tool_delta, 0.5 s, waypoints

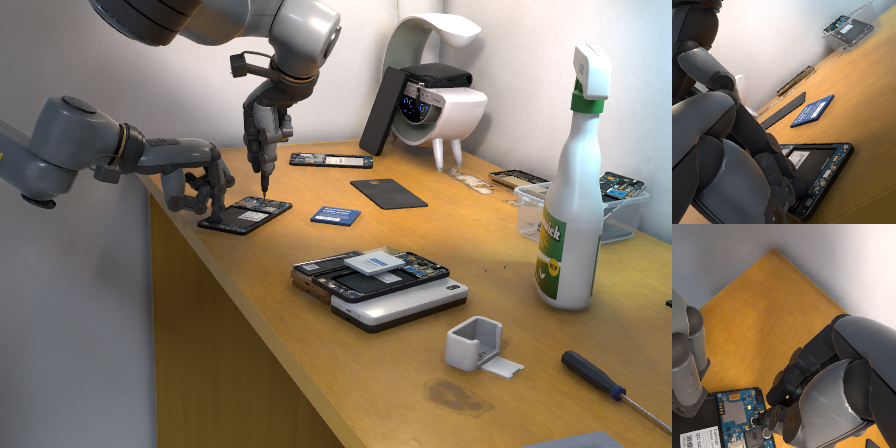R -88 313 1160, 0 100 0, -41 1 91, 0, tips 17 38 123, 24 54 124, 6 55 125, -14 43 56. L -142 361 1089, 43 88 22, -77 48 -41, 0, tips 23 -44 81, 23 -40 120, 6 -44 75, -13 -40 67. Base. Camera 377, 1 32 95, 100 -4 0

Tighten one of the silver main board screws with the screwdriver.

R500501503498500515500t502523490i499491496m500485491r500500500 L498503506499499500500t500500499i500504498m500500501r500500500 B500500500
